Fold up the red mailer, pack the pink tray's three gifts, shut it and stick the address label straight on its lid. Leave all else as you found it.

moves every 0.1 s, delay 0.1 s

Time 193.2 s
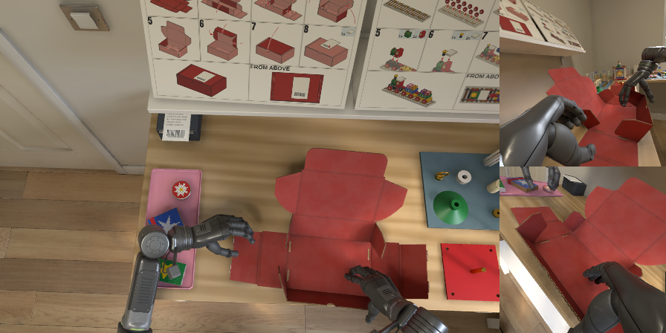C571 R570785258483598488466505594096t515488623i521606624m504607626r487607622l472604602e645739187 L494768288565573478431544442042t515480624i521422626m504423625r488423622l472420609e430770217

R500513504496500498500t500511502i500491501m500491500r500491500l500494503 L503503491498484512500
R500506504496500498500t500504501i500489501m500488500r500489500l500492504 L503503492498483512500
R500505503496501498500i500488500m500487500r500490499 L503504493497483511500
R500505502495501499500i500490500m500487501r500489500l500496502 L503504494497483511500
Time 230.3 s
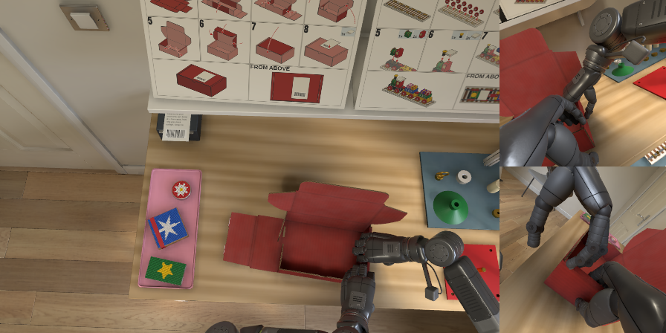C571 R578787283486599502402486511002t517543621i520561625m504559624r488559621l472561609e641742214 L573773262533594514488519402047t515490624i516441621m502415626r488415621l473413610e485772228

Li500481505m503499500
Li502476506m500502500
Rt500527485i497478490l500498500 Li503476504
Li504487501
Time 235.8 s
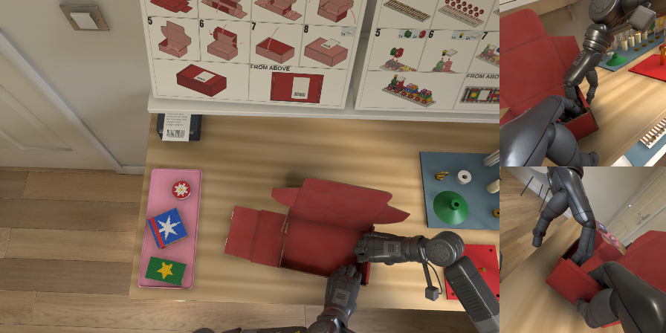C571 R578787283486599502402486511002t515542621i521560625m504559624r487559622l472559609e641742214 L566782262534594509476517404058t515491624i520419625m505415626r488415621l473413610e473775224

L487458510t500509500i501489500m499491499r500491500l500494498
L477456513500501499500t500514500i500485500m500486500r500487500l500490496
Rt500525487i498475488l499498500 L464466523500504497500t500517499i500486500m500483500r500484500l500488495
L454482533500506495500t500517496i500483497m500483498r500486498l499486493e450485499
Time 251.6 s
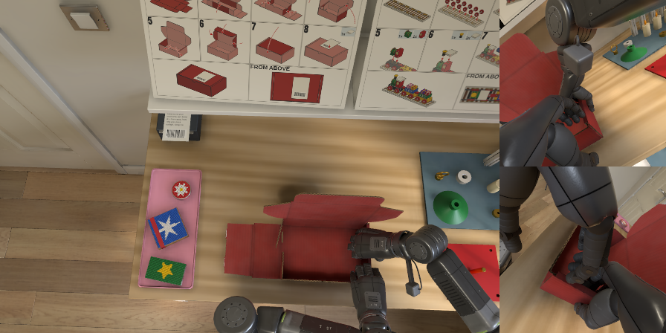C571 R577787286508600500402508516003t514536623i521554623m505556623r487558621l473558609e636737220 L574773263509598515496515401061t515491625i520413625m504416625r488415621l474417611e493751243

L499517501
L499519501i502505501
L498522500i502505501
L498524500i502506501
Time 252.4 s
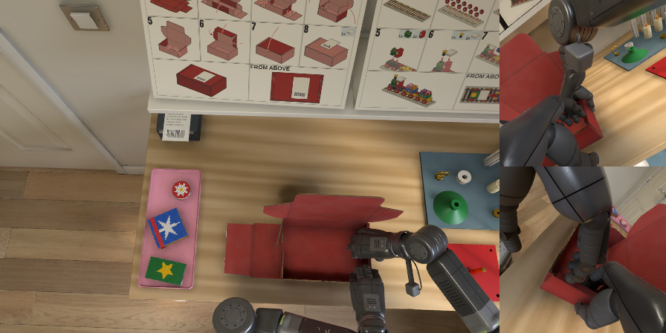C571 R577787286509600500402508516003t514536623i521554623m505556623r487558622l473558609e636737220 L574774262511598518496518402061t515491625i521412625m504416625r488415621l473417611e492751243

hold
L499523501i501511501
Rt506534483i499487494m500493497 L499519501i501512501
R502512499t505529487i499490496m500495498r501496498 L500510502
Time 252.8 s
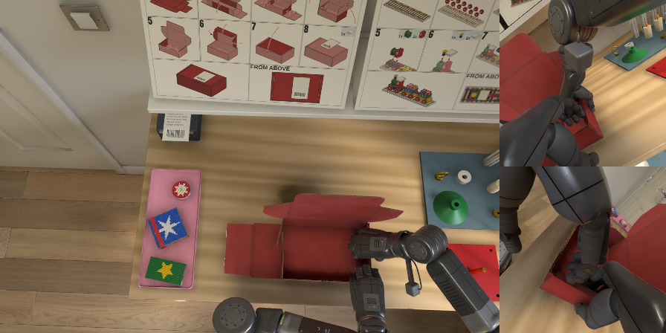C571 R577787286509600500402508516004t514536623i520554623m505556623r487558622l473558609e635737220 L574774263510598518496518402061t515491625i521413625m504416625r488415621l473417611e492751243

R502510498t504526489i500491497m500496499r501496499 L501500503i501513501e504493503
R502508498t504524490i500492497r501497499l500499500 L501490504e504486506
R502507498t504523491i500493497m500496499 L496482508495503500500t500496500i500508500m500504500r500505500e493482508
R502507498t503522492m500496499 L482477518497507494500t500491500i499505500m500510500r500510500l499503498e468486508
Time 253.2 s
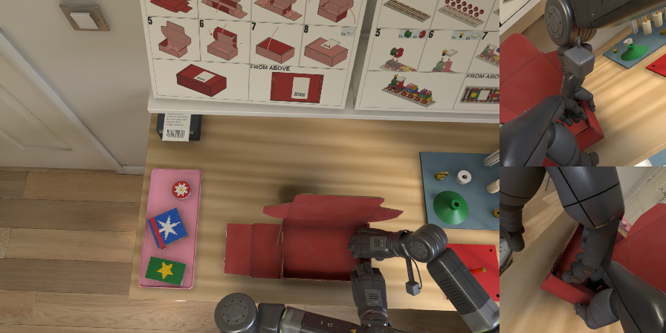C571 R577787286508600499402508516004t514536623i521554623m504557624r488558622l473559609e636737220 L574772264508599512495512401056t515491625i522423626m504416625r488415621l473417611e493749244

Rt503521492i500493497 L467479526499512490500t500489500i499504500m500511500r500511500l499505498
Rt503520493 L458485529500515487500t500498500m500500499r500506500l499508498
Rt503519493i500493498r500497499 L456490527501516487500t500492499i499507499m500501500r500503500
L455493525503516488500t500498500i500501500m500502500l500502500
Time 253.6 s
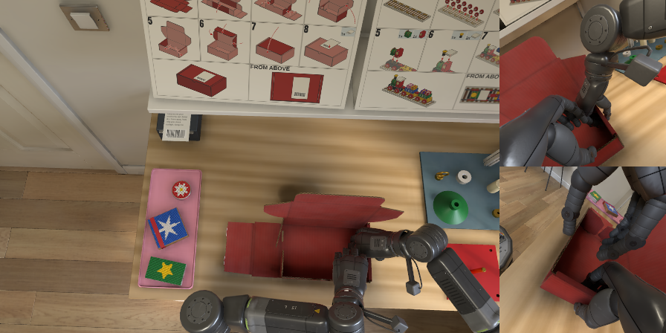C571 R577787286509600499402509516005t515536623i521555623m504557624r488558622l473559609e636737220 L563765273522597509481513403042t515483625i521428626m504424625r488426621l472423609e476746246

L455496520504516489500t500495499i500502499m500502500r500501500l500501500e429498476
Rt502519493 L455498515506517491500t500501500i500497500
L457500510507518493500t500499500i500498500m500502500
L460501507508519495500
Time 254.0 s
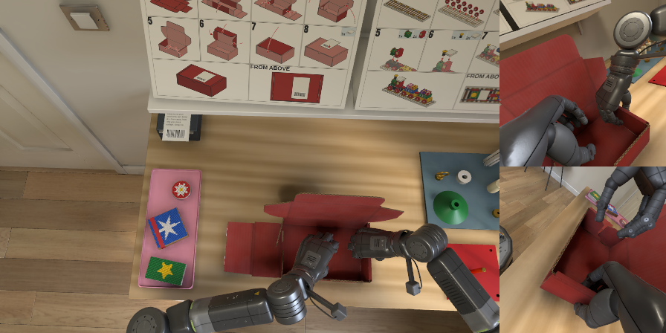C571 R577787286509600499402509516005t514536623i521555624m504557624r488558622l473559609e636737220 L544763281538592508460524412037t515479624i521428625m504426625r488427621l472425609e442745234

L463502506508519497500
L465502505508518498500
L466503504508518498500t500501500
L467504504509519498500
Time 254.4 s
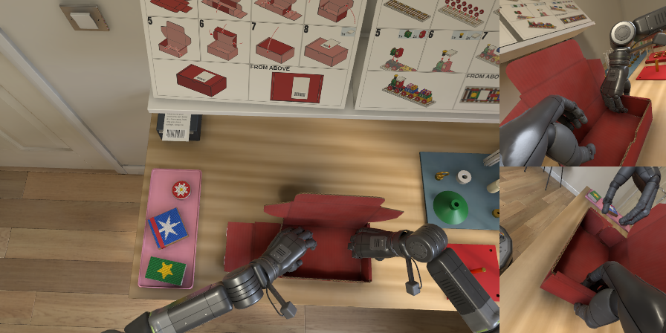C571 R577787286509600499402509516005t514536623i521555624m504557624r488558622l473559609e636737220 L530764283543590508441534427035t515478624i521428625m504428625r488427621l472425609e427739224

L466504504509518498500
L465504504509518498500
L463505503509518498500
L460506503510518497500
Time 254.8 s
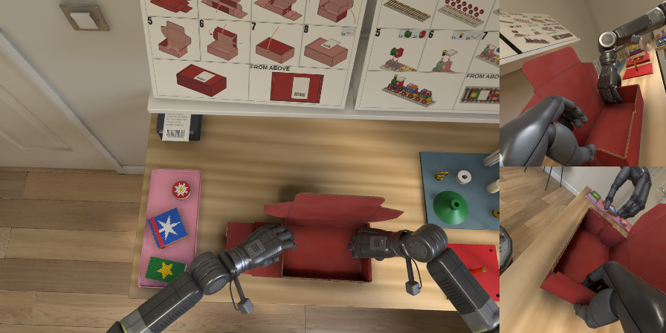C571 R577787286509600499402509516005t514536623i521555624m504557624r488558622l473559609e636737220 L518765285546588508428543445036t515479624i521428625m504428625r488427621l472425609e421736219

L456508503511518496500
L450510503512516495500
L446515503512514493500
L446521502511511492500e497514484
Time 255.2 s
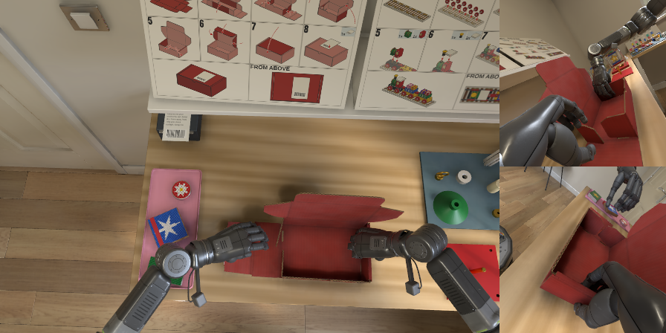C571 R577787286509600499402509516005t514536624i521555624m504557624r488558622l473559609e636737220 L500768287553584510421553469036t515479624i521428625m504428625r488427621l472425609e417741211

L448528502509508491500
L449531503509507490500e509524494
L457530502507505491500e514529498
L476518500504503495500e511520500
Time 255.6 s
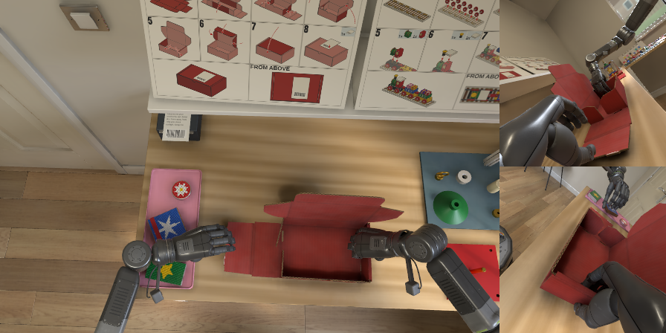C571 R577787286509600499402509516005t514536624i521554624m504557624r488558622l473559609e636737220 L478780288566574514428568485036t515479624i521428625m504428625r488427621l472425609e419750206

L493507499
hold
hold
hold
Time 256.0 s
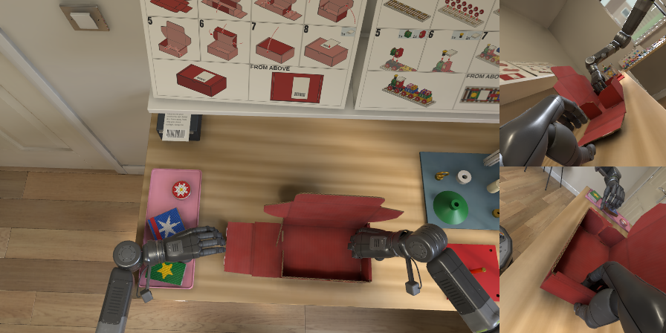C571 R577787286509600499402509516005t514536624i521554624m504556624r488558622l473558609e636737220 L476782288567573514428568487036t515479624i521428625m504428625r488427621l472425609e420753206

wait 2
L502499499
hold
L502499499
hold
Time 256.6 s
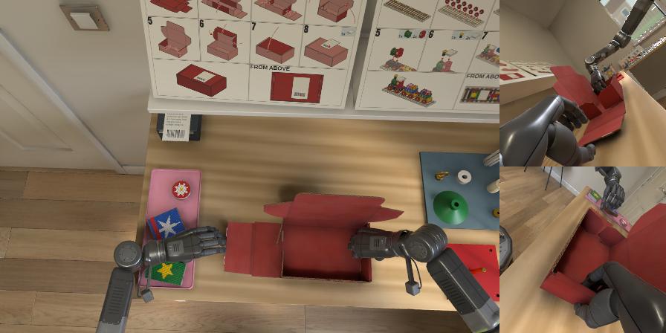C571 R577787286509600499402509516005t514536624i521554624m504556624r488558622l473558609e636737220 L476782288567573514428568487036t515479624i521428625m504428625r488427621l472425609e420753206

hold
L510512501500500498500
L520522503499501496500r500501500l500501500
L529521502t500495499i500502500m500501500
L530508500t500498500m500502500r500502500l500503500
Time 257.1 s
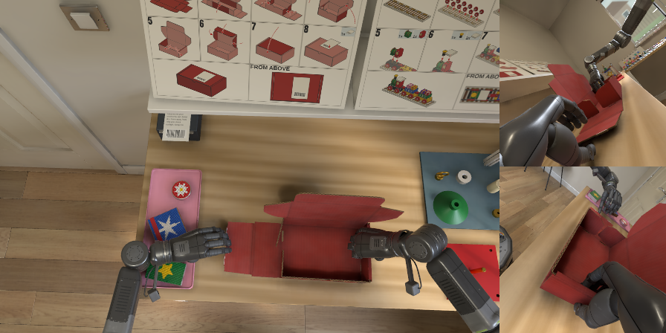C571 R577787286509600499402509516005t514536624i521554624m504556624r488558622l473558609e636737220 L481787289570571513431571487034t515477624i521428625m504428625r488427621l472425609e423756207

L527502497t500498501i500504500m500505500r500505500l500506500
L522499498i500504500
L516498499t500499501i500504500m500505500r500505500l500505500
L512496499t500503500i500504500m500505500r500505500l500505500
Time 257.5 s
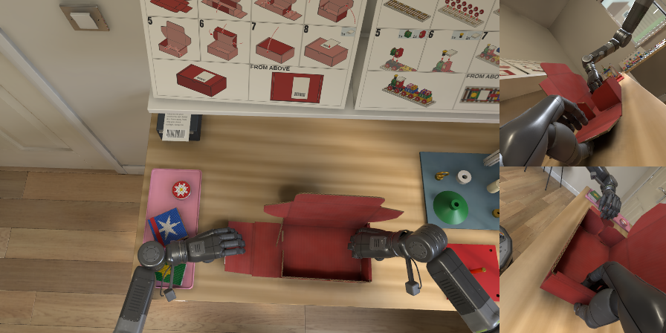C571 R577787286509600499402509516005t514536624i521554624m504556624r488558622l473558609e636737220 L491788288570571513431571487024t515472624i521433625m504433625r488432621l472431609e426759208

L507495499500500501500i500504500m500505500r500505500l500505500
L504495499500501502500t500502500i500504500m500505500r500505500l500505500
L502494500500501503500i500504500m500505500r500505500l500504500
L502494500499502504500i500505500m500505500r500505500l500504500
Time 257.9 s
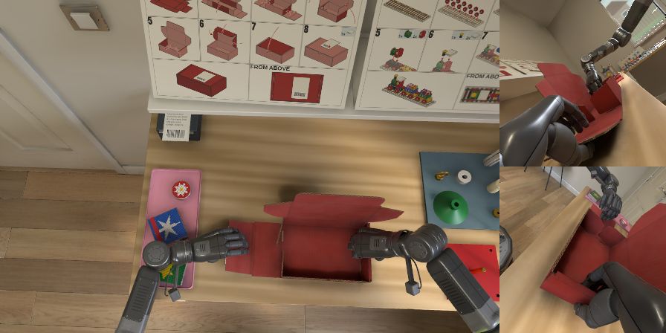C571 R577787286509600499402509516005t514536624i521554624m504557624r488558622l473558609e636737220 L492787288568572512429570487022t515475624i521437625m504439625r488438621l472437609e426759209

Ri499494498m500496498r500499500l499499500 L502493500499502505500i500505500m500505500r500505500l500504500e496489506
L503492500499503506500i500505500m500505500r500505500l500504500
L506486500501505510500i500505500m500505500r500505500l500504500
L509482499502507515500i500505500m500505500r500505500l500504500
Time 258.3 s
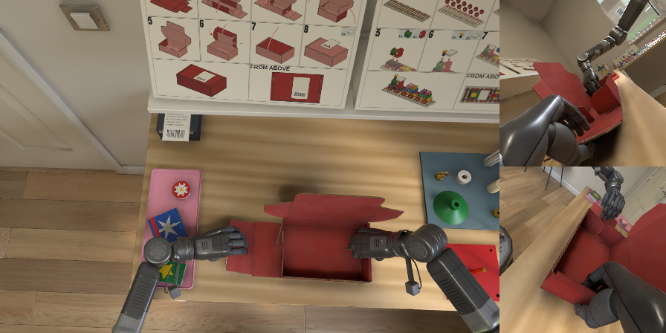C571 R577787286509600499402509516005t514536624i520555624m504557624r487559622l473558610e636737220 L493784288564577509424564489016t515475624i521443625m504445625r488444622l472442609e425755211

L511479499503508518500i500505500m500504500r500504500l500504500
L513480499503507519500t500496500i500501500m500500499r500505500l500506500
L515480499503505520500t500491499i500502499m500500499
L516480499503504520500t501486497i499503498m500501499
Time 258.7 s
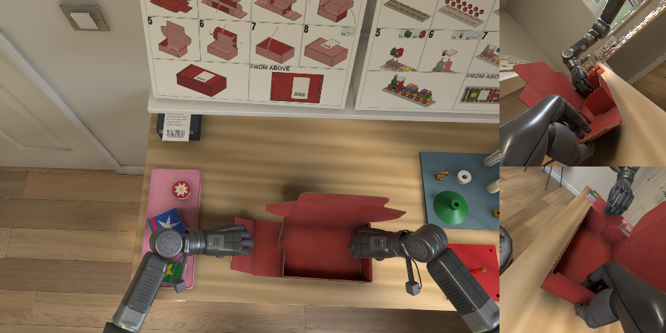C571 R577788286509600499402509516005t514536624i520555624m504556624r487558622l473558609e636737220 L497777288542591507409542500010t515473625i521447625m504448624r488450622l472448609e425746218

L519479499504502520500t501485496i499505497m500502499
Rm500497499r500498499l500498499 L521480498504500520500m500502499
L524481497504499520500t501489497i500504499m500503499r500502499l500502500
L527484497503500519500
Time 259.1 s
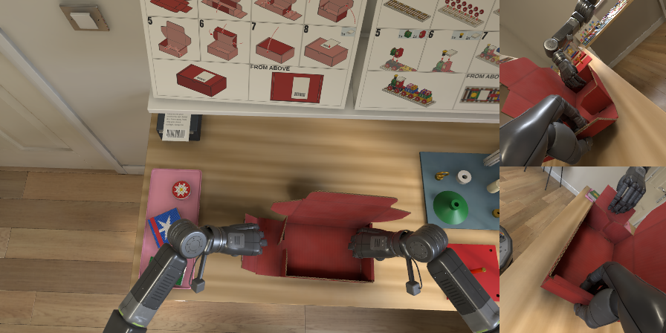C571 R577788286509600499402509516005t514535624i520554624m504556623r487558621l472557609e636737219 L503770288516598512401516502000t515466623i520451623m504450624r487451622l472450609e427739225

L532487497502500519500e523483528
L534490497502500520500t501489497i500504499m500503499r501503499
L535491498501500520500m500504499
L532491498501500518500t501492498i500503499m500503499
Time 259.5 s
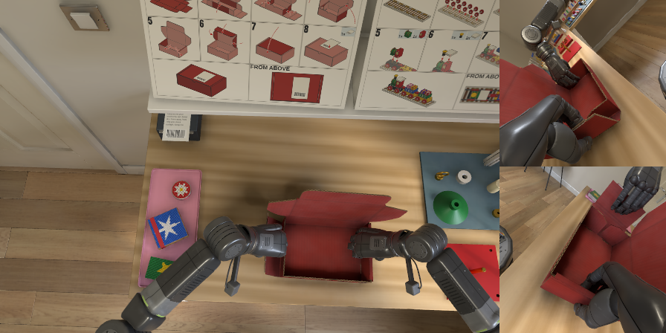C571 R577788286509600499402509516005t514535624i520554624m504556623r487558621l472557609e636737220 L512766287493599514400493502000t515466623i521452624m504451624r487451622l472451609e434734233

L516491499t500497499i500501499m500501499r500501499
L497492499500500501500t500500499i500499500m500499500r500499500l500499500
L478493499500500494500t500501500i500498500m500498500r500498500
Rt502520492r500499500l500500501 L470494499500500490500t500501500i500497500m500497500r500497500l500497500
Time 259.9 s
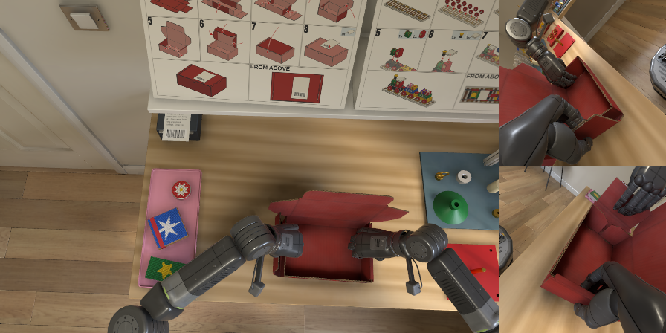C571 R577788286509600499402509516005t514535624i520554624m504556623r487558621l472557609e636737220 L516763287483597514402482502001t515467623i521451624m504450624r487450622l473451609e442731240

L466495500500500487500t500502500i500497500m500497500r500497500l500497500
L465495501499500484500t500505500i500492501m500492500r500493500l500493500
Ri500493497r501498499l500497499 L465496501499500482500t500513500i500484501m500487500r500487500l499484500
L464497501499500481500t500517500i500479501m500481500r500478500l499478500
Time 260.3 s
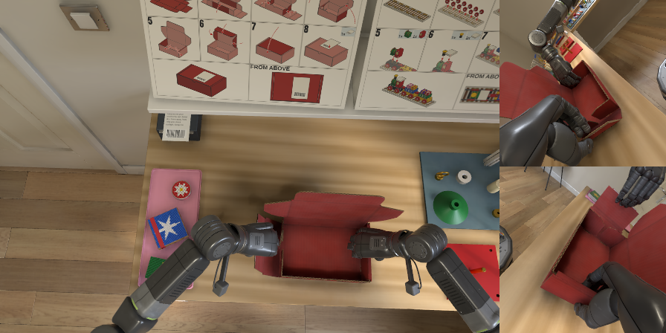C571 R577788286509600499402509516005t514536623i520555624m504557624r487559622l472558610e636737219 L504761287501599514400500503011t515471623i521445624m504444624r487445622l473445609e431733231

L460502502500500480500t500518501i500478501m500480501r500476500l499480501
L454507503500499482500t500518501i500479501m500479501r500482500l499478500e476505469
L449514503500499488500t500511500i500486500m500484500r500487500l501487500e480501474
L450516502t500504500m500490500r500492499
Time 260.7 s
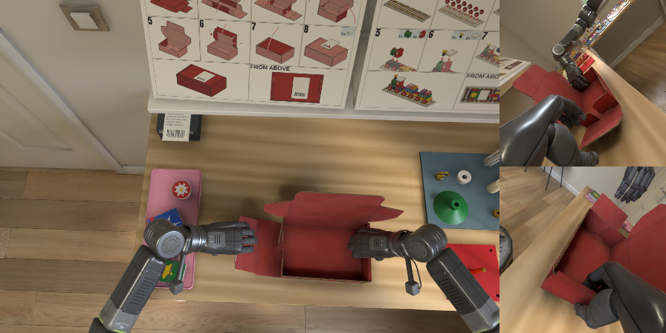C571 R577788286509600499402509516005t514536623i520555624m504557624r488558622l472558610e636737220 L488763288525596514403525502059t515493625i521418626m504419625r487419622l471417610e421736219

L467512501t500499500l501497500
Lt500498500i500499500
L499500499r500499500l500498500
Rr500499500
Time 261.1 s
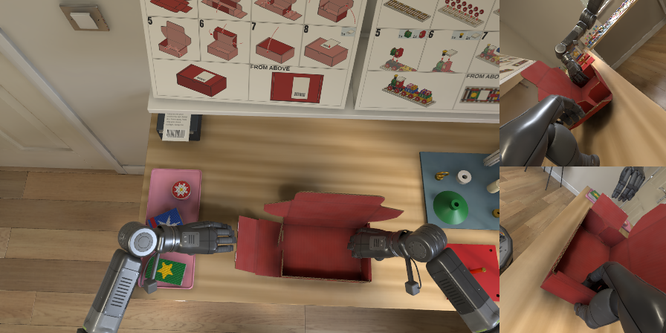C571 R577788286509600499402509516005t514536623i520555624m504557624r488558622l472558609e636737220 L477767289528595514404528502065t515494624i521413625m504413625r487413621l472411609e417735214

L501499499500500500500
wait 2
L499511501499501499500
L497522502498501498500
L496531502498501498500
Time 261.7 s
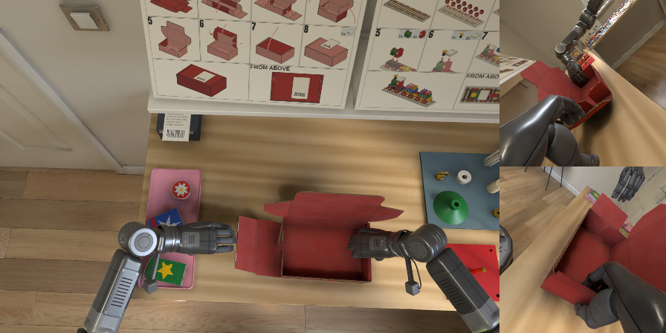C571 R577788286509600499402509516005t514536623i520555624m504557624r488559622l472558610e636737220 L477768289528595513404528502065t515493624i521413625m504413625r487412621l473411609e417736214

L500528502499501498500
L516515499
L534499497501500499500
L542485495502499500500e503498505
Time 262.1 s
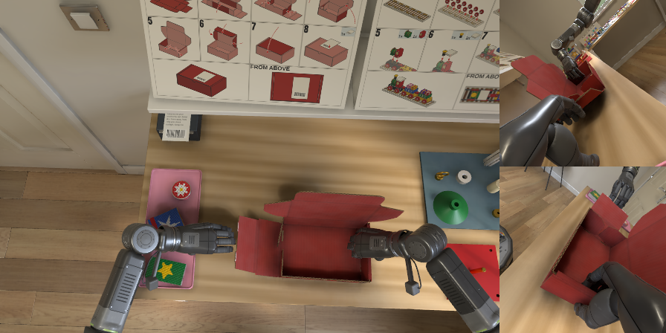C571 R577788286509600499402509516005t514536623i520555624m504557624r488559622l472558609e636737220 L478778290531594511405531503065t515493624i521413625m504413625r487412621l473411609e420741215

L541479495
L539478496m501500500
L539482497
L538485497
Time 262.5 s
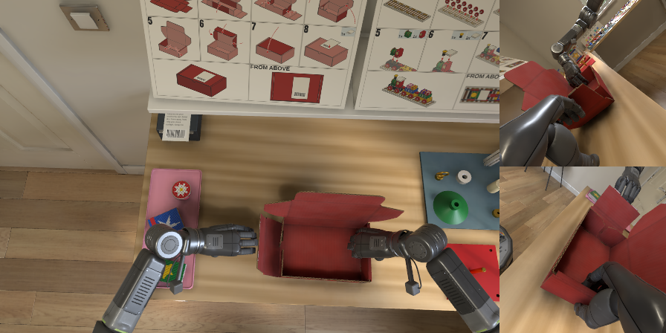C571 R577788286509600499402509516005t514536623i520555624m504557624r488559622l472558609e636737220 L493772288531594513405531502065t515493624i521413625m504413625r487412621l473411609e421740218

L537488497
L535493497
L534498497
L533503498501500500500e512503512
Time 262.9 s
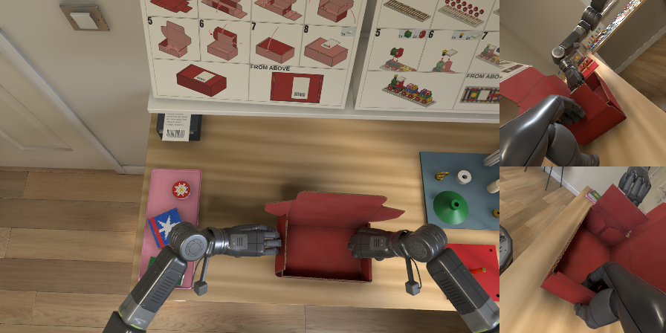C571 R577788286509600499402509516005t514536623i520555624m504557624r488559622l472558609e636737220 L509768287531594513405531502064t515493624i521414625m504414625r487412621l473411609e427742224

L532506497
L528509498501500501500i500496500
L524513498500500503500t500497500i500501500m500503500r500503500l500501500
L519516498500500505500t500494500m500505500r500505500l500503500
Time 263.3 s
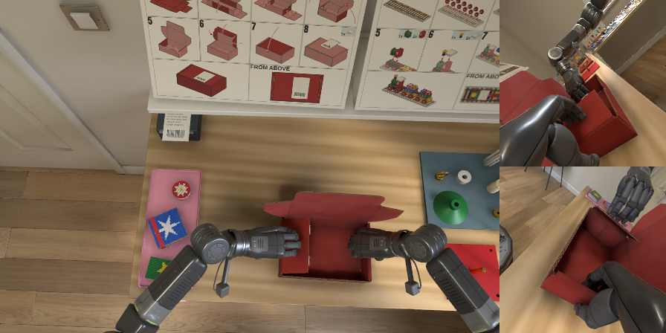C571 R577788286509600499402509516005t514536623i520555624m504557624r488559622l472558609e636737220 L518770287531594513405531502063t515493624i521417625m504413625r487412621l473411609e431743227

L515516499499500505500t500495500r500505500l500502500
L510514500499500505500t500495500i500502500m500501500l499501499
L507512501498501504500t500488499i500507500m500502500r500505500l499503498
L505509502498501505500t501476496i500514498m500506499r500505500
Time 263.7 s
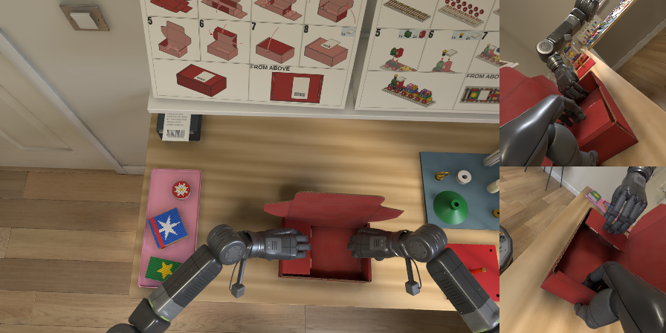C571 R577788286509600499402509516005t514536623i520555624m504557624r488559622l472558609e636737220 L524776286525596512403525502055t515488624i521419625m505417625r487417621l474418611e435744230

L503508503497501506500t502472494i500516498m500509499r500506500l499504498
L504508503497500509500t501480496i500511498m500505499
L505509503496501511500t502478495i500510498m500506499r500506500l500506500
L507510503496501513500
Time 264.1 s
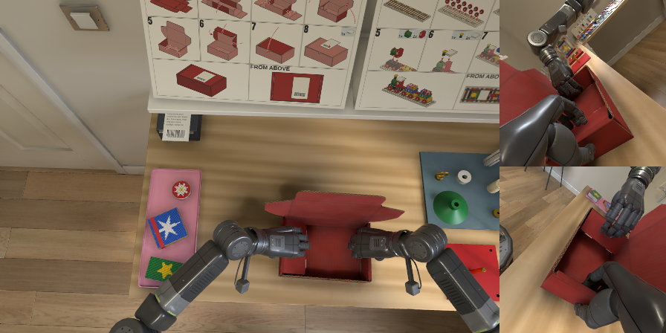C571 R577788286509600499402509516005t514536623i520555624m504556624r488558622l472557609e636737220 L524779287517598508401517502034t516477623i521430624m505425624r487424621l472422609e439743233

L507510503496501513500t501483497i500505500
L506510502496500514500t500489498i500501501m500500501
L504511502496500513500t501485497i500500501
L503511502498500511500t502476493i500505499m500502500
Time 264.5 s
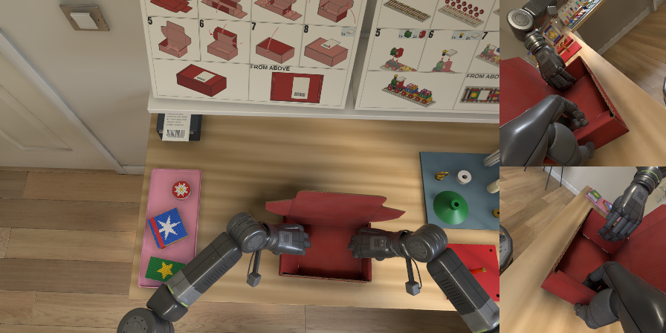C571 R577788286509600499402509516005t514536623i520554624m504556624r488558622l472557609e636737220 L524782289500600503400500502028t516475623i521434624m505428624r487428621l473427609e445740238

L501510501499500508500t502475492i500507498
L500508500499500505500t502470490i500513497m500508498r500505500l500504500
L501507500499500503500t502472490i499512497m500508499r500507500l500507500
L501507500t502472489i499513496
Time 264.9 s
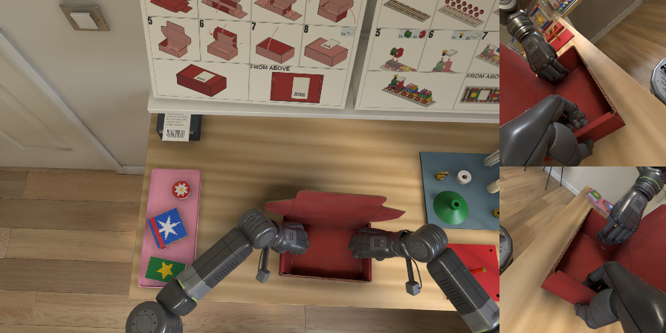C571 R577788286509600499402509516005t514536623i520555624m504556624r488558622l472557609e636737220 L523785289487599501401487502020t516470623i521436624m505433623r487431621l473429609e450739241

L499507500t502470488i499515496m500505499r500504500l500504500
L498507500500500499500t503469487i499515495m500506498r500505499
L497507500500500498500t503468487i499516495
L496507500499500497500t503468486r501505498
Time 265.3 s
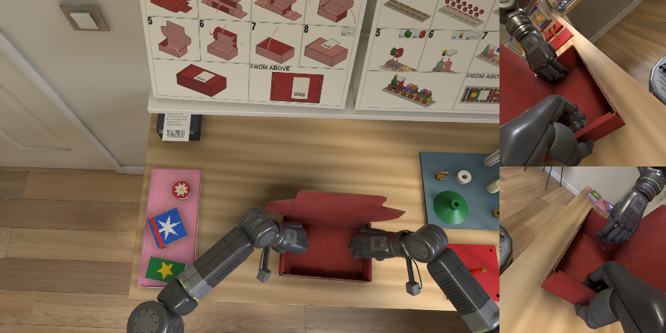C571 R577788286509600499402509516005t514536623i520555624m504556624r488558622l472557609e636737220 L523785289487599501401487502019t516470623i521437624m505434624r487434622l473434609e450739241

L495507500499500496500t503467485i500517494m500506498r501505498
L495507500499500494500
Rt503520492r499499500l502498500 L495506500500500493500
L494506500500500491500i499518493m500507498
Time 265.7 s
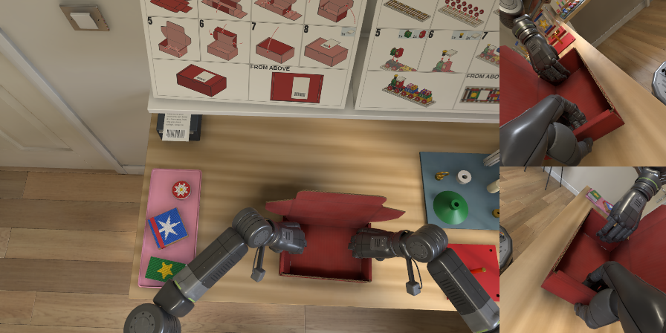C571 R577788286509600499402509516005t514536623i520555624m504556624r488558622l472557609e636737220 L522785289493600500400493503016t516467622i521437624m504435624r488435621l473434609e448740240

L495505500500500490500e489506491
L497505500500499493500t502475489i499518493m500506498r500505499
Lt502475489i499520492m500509497r500505499l500504500
Rr500498500l500499499 L502503499r500503499
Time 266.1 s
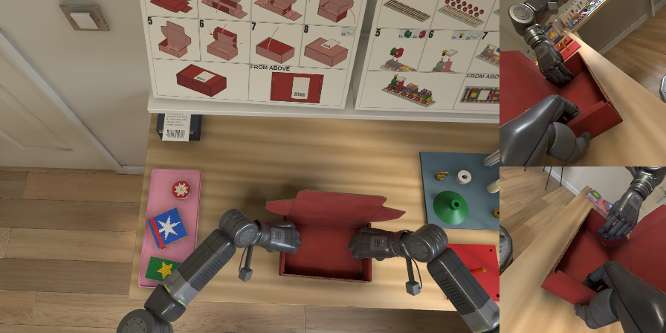C571 R577788286509600499402509516005t514536623i520554624m504556624r487558622l473557610e636737220 L521785290505600500400505503004t517459619i521441623m504439623r488438620l473434609e444742237

Lr500504499l500504500
hold
L502505500500500501500t503475488i500519492l500502499
Rr501497499l500499500 L502507500500500503500r501504499l500503499
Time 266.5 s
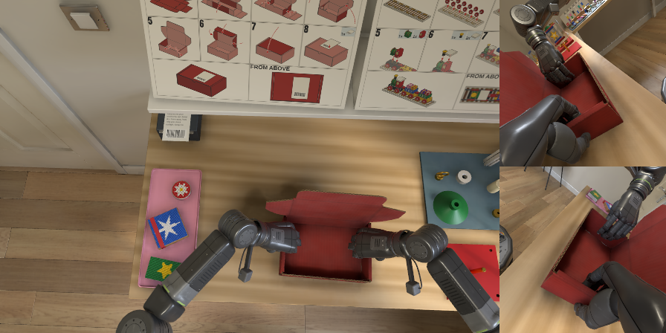C571 R577788286509600499402509516005t514536623i520555624m504556624r487558622l473557609e636737220 L521785290505600500400505503003t516460620i520442623m504440623r487439621l473437609e443742236

L502508501500501504500
L503510501500501505500
L503512502500501506500t504472485i500516493m500505498r500503499
L503513502500500506500
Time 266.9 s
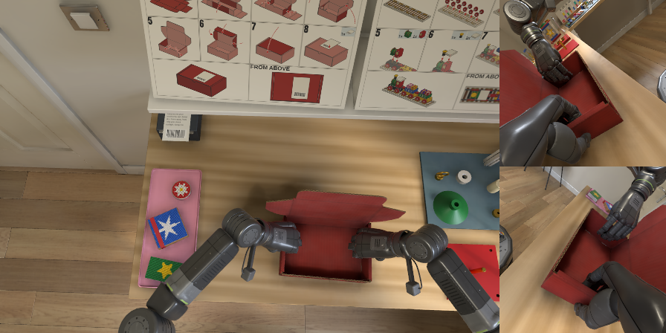C571 R577788286509600499402509516005t514536623i520555624m504556624r487558622l472558610e636737220 L521785290499600500400499504003t517461621i521443623m504441622r488440620l473439609e446741238

L502515503500500506500
L503516503500500506500
L502516503500500505500
hold
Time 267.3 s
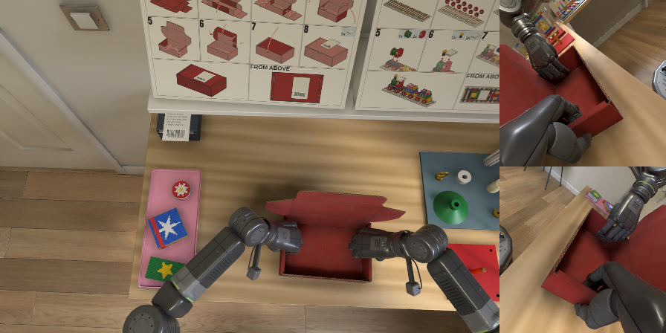C571 R577788286509600500402509516005t514536623i520554624m504556624r487558622l472558610e636737220 L521787291493600501400493504003t518461621i522443623m504442622r488441620l473440608e448740239

L501512501
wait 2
L501503501
L501496501t501477490i498511496m500502500
L501495501t500492497i499504499m500501500r500501500
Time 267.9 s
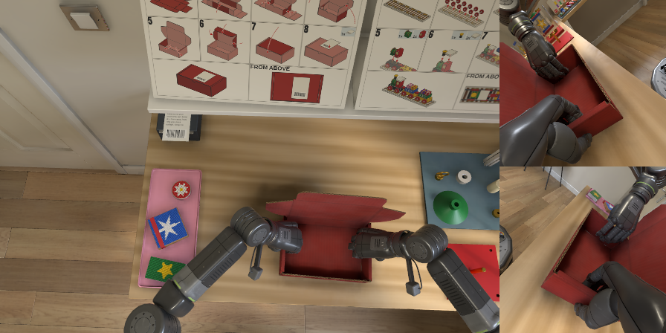C571 R577788286509600500402509516005t514536623i520554624m504556624r487558622l472558610e636737220 L521787291492600501400492505004t518461621i522443623m504442622r488441620l473440608e448740240

L502496500500500500500t500501500i501500500m500500499r500499500l500499500
Li501499499m500499499l500498500
Rt503520493m500498500l499499500 L501497499t501501499i501498499m500498499r500498500l500497500
Lt501500499i500497500m500497500r500497500l500497500
